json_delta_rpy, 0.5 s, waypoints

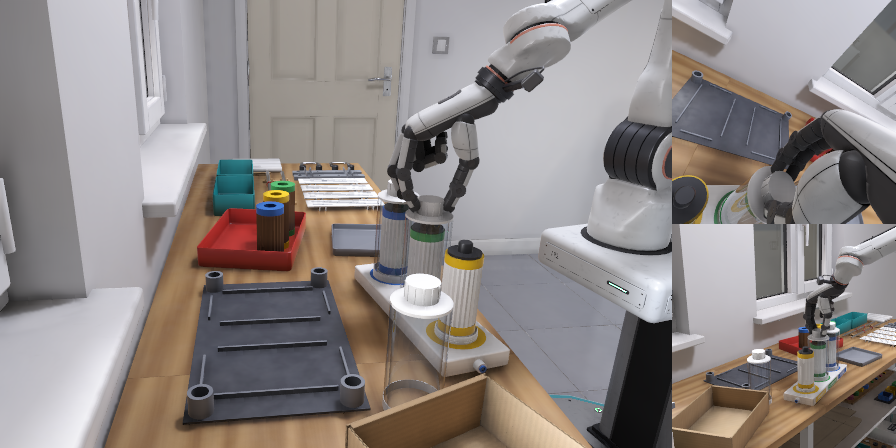R 528 2 221, 1 1 -100, 85 -52 0, 34, tips 22 39 176, 35 93 178, 10 95 178, -14 60 80, -31 59 72. Base. Camera 1004 759 484, -35 -87 -33, -93 37 3

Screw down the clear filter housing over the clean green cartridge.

{"arm": {"position": {"x": -0.7, "y": -1.9, "z": -4.0}, "rotation": {"roll": -0.4, "pitch": 0.1, "yaw": -46.9}, "grip": 0.14, "thumb": {"thumb_x": 4.3, "thumb_y": 45.1, "thumb_z": -18.5}, "index": {"index_x": -4.9, "index_y": -22.4, "index_z": -7.9}, "middle": {"middle_x": -1.4, "middle_y": -23.4, "middle_z": -9.9}, "ring": {"ring_x": -0.3, "ring_y": 0.4, "ring_z": -0.1}, "little": {"little_x": 1.0, "little_y": -1.0, "little_z": 0.4}}, "base": {"forward": 0.1, "left": -0.2, "turn_left": 0.0}}
